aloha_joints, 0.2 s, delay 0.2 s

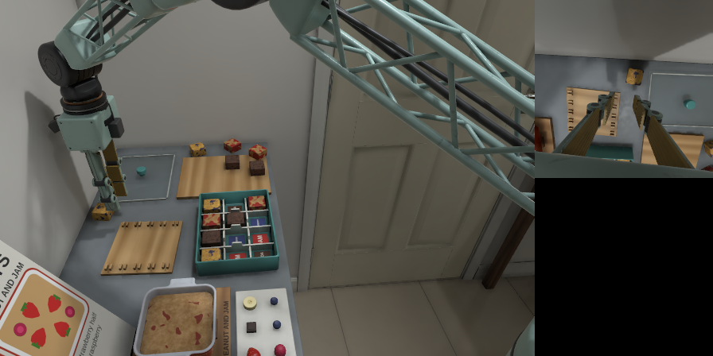R joints 35 59 62 0 60 -30, 846 -572 90, -2 1 -100, -9 -100 -1, 47. Torso joints 171. Camera 534 184 677, -7 -80 -59, -100 9 0
[0.611, 1.030, 1.090, 0.000, 1.046, -0.526, 0.27, 0.171]

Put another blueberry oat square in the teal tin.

[0.609, 1.051, 1.046, 0.003, 1.045, -0.525, 0.27, 0.171]
